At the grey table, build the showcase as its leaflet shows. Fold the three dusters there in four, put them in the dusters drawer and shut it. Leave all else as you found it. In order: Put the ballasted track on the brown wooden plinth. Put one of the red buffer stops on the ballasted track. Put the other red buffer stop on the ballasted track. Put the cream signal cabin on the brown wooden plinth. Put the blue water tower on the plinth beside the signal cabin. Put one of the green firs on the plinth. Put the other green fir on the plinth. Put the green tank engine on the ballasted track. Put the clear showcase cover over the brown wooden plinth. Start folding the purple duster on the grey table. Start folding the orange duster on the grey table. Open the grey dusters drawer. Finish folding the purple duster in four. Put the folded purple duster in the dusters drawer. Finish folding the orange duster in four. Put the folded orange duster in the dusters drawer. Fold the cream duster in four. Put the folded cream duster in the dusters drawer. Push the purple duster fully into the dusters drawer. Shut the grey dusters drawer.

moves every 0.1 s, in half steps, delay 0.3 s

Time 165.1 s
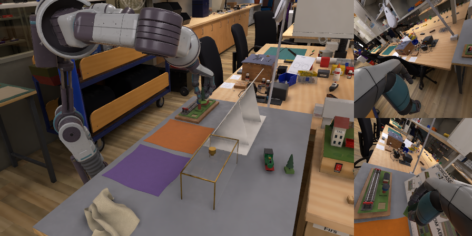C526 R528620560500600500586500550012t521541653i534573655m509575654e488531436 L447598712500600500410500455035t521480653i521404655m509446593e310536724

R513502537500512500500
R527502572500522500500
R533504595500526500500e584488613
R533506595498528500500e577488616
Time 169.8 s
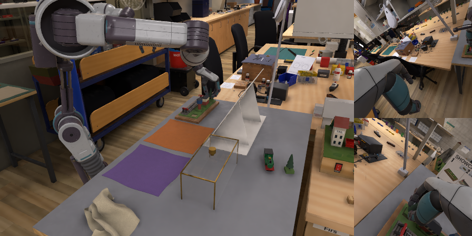C526 R545649632500600501594500467012t521540653i534572655m509575654e517550534 L447598712500600500410500455035t521480653i521404655m509446593e310536724

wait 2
R500502500
R500504500
R500506500
R500506500t501505499
R500500500t501506499
hold
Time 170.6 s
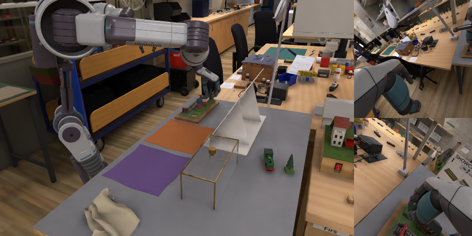C526 R545649632500600501594500467012t521540653i534572655m509575654e517550534 L447598712500600500410500455035t521480653i521404655m509446593e310536724

hold
hold
hold
hold
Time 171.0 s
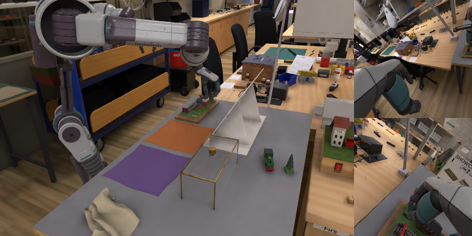C526 R545649632500600501594500467012t521540653i534572655m509575654e517550534 L447598712500600500410500455035t521480653i521404655m509446593e310536724

R500500500t501505499i500497499
R500498500t501504499m500499500
R498498500502500498500
R496498500504500498500
R496500498506498496500
R496500498506498496500
R496500498504498498500
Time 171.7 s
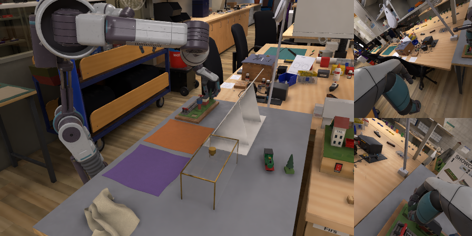C526 R545648632501600502594500467012t521540653i534572655m509575655e517550533 L447598712500600500410500455035t521480653i521404655m509446593e310536724

R498500500504500500500
hold
hold
hold
